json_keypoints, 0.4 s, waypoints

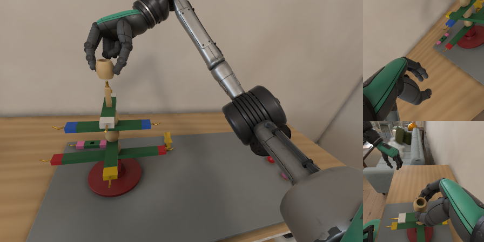R 572 -133 348, -43 35 -83, 64 77 -1, 29, tips 15 23 124, 23 67 126, 6 67 126, -10 42 57, -22 42 51. L 524 201 246, 0 0 -100, -85 52 0, 26, tips 15 -27 124, 24 -67 125, 6 -68 125, -10 -40 66, -22 -39 60. Base. Head -34 21. Camera 184 -52 461, 67 -53 -52, -55 -83 13
{"right": {"points": [623.5, -174.6, 448.5, 556.6, -151.5, 348.5, 588.2, -113.7, 348.2], "thumb": [15.2, 22.8, 124.4], "index": [23.5, 67.5, 125.8], "middle": [6.1, 66.6, 125.7], "ring": [-10.0, 42.3, 56.6], "little": [-21.8, 41.5, 51.4]}, "left": {"points": [523.7, 200.8, 365.7, 504.7, 212.5, 245.6, 543.6, 188.7, 245.8], "thumb": [15.2, -26.8, 124.0], "index": [23.7, -67.0, 125.3], "middle": [6.0, -67.7, 125.4], "ring": [-9.8, -40.4, 65.7], "little": [-21.5, -38.6, 59.8]}, "base": [0.0, 0.0, 0.000], "head": [-0.599, 0.360]}

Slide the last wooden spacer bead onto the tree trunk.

{"right": {"points": [623.8, -174.8, 414.3, 561.7, -146.2, 314.1, 583.7, -119.9, 313.9], "thumb": [15.4, 32.3, 122.6], "index": [22.8, 62.6, 124.8], "middle": [6.1, 61.9, 124.3], "ring": [-10.1, 42.6, 56.5], "little": [-21.2, 40.6, 51.9]}, "left": {"points": [523.6, 200.6, 365.7, 504.6, 212.4, 245.6, 543.6, 188.5, 245.8], "thumb": [15.6, -25.9, 124.5], "index": [23.7, -67.3, 125.8], "ring": [-9.9, -40.5, 65.5], "little": [-21.3, -38.6, 59.9]}, "base": [-0.2, 0.0, 0.000], "head": [-0.600, 0.361]}
